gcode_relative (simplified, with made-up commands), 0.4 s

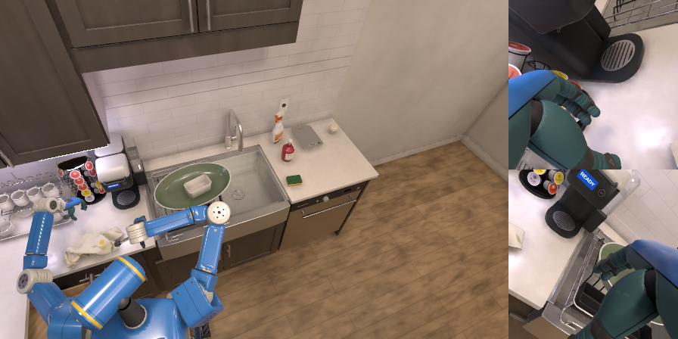R 442 -12 1193, 0 0 -100, 100 0 0, 96, tips 15 -12 123, 21 106 124, 4 106 125. L 710 321 1064, -6 2 -100, -86 52 6, 51, tips 15 -14 125, 21 -80 126, 4 -80 125. Base. Camera -307 -251 2475, 61 -21 -77, -26 -96 7

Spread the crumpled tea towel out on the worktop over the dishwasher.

T2 G91 G1 X-12.2 Y-8.2 Z-13.4 A2.6 B7.3 C9.1 S51.6
